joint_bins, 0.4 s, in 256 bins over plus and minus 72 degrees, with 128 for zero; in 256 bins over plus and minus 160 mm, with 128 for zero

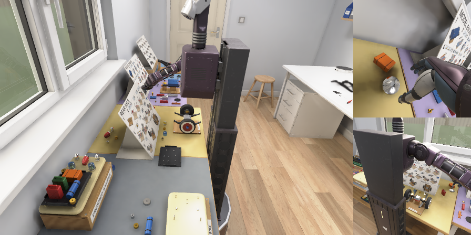R joints -1 71 -29 111 17 -59 92, 412 -397 74, 10 5 -99, 75 -66 5, 67, tips 12 -1 105, 20 80 106, 5 78 106, -8 34 56, -18 33 50. Torso joints 698. Base. Camera 100 983 734, 3 -86 -50, -100 -6 3

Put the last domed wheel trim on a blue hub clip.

135 126 123 125 135 126 110 186 128 133 128 128 127 128 128 125 127 128 128 126 128 128 126 128 128 128 128
